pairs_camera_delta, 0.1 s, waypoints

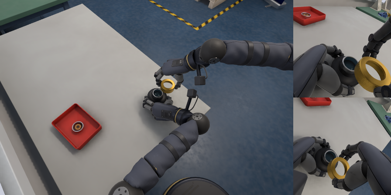R 87 -53 634, -3 51 86, -96 -25 12, 53, tips 15 13 125, 23 80 125, 6 80 125, -11 43 56, -22 42 51. L 47 6 679, -10 -39 91, 99 -8 8, 81, tips 15 1 124, 24 -95 125, 6 -94 125, -10 -40 66, -21 -39 60. Camera 1458, 3 -51 -86

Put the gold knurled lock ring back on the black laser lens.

R: position x=-2 y=+0 z=+0 rotation rx=-0.2 ry=+0.2 rz=+0.7 grip=-15 thumb thumb_x=+0 thumb_y=+18 thumb_z=-2 index index_x=+0 index_y=-8 index_z=-1 middle middle_x=+0 middle_y=-10 middle_z=-2 ring ring_x=+1 ring_y=-1 ring_z=+1 little little_x=+1 little_y=-1 little_z=+1 | L: position x=+1 y=+0 z=+1 rotation rx=-0.4 ry=+0.2 rz=+0.2 grip=-17 thumb thumb_x=+2 thumb_y=-45 thumb_z=-6 index index_x=-2 index_y=+22 index_z=+0 middle middle_x=+0 middle_y=+17 middle_z=-2 ring ring_x=+0 ring_y=+0 ring_z=-3 little little_x=+0 little_y=+0 little_z=-2
